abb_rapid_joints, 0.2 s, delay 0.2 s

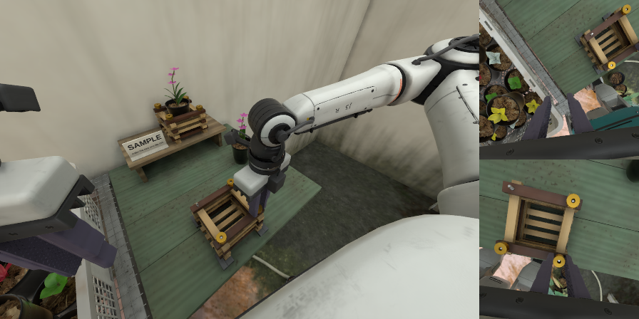R joints 113 51 -110 133 -81 79 62, 325 -184 914, 0 0 -100, 29 -96 0, 24. L joints 114 38 -82 125 119 -97 -104, 300 119 1049, 0 0 -100, -24 -97 -1, 35. Torso joints 329. Base. Camera 144 -37 1304, 65 -33 -68, -45 -89 0
T_ROB_R: MoveAbsJ [112.7,51.0,-110.4,133.0,-81.4,78.5,61.9], vmax, fine, tool0;
T_ROB_R: g_MoveTo 23.9;
T_ROB_L: MoveAbsJ [114.2,37.7,-82.1,124.9,118.8,-97.2,-103.7], vmax, fine, tool0;
T_ROB_L: g_MoveTo 34.5;
Set_torso [329.5];
Set_base [0.0,0.0,0.0];

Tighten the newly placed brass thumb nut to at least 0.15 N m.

T_ROB_R: MoveAbsJ [114.3,50.7,-112.3,133.1,-81.1,77.6,117.4], vmax, fine, tool0;
T_ROB_R: g_MoveTo 0.4;
T_ROB_L: MoveAbsJ [114.1,37.6,-82.2,125.0,118.7,-97.1,-103.6], vmax, fine, tool0;
Set_base [0.0,0.1,0.0];
